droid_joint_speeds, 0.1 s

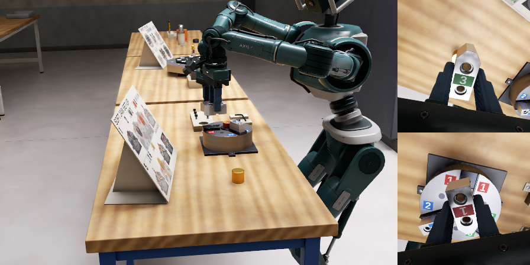R joints 116 10 -118 86 -62 71 40, 469 -13 173, 0 -1 -100, 43 -90 1, 28. L joints 112 56 -99 89 102 -99 45, 487 328 261, 1 0 -100, 20 -98 0, 28. Torso joints 371. Base. Camera 671 1836 692, -8 -94 -32, -100 9 -2

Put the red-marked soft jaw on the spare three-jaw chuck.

[0.08, -0.02, -0.23, 0.21, 0.04, -0.25, 1.27, 1.00, 0.00, 0.00, 0.00, 0.00, 0.00, 0.00, 0.00, 1.00, 0.000, 0.000, 0.000, 0.00]
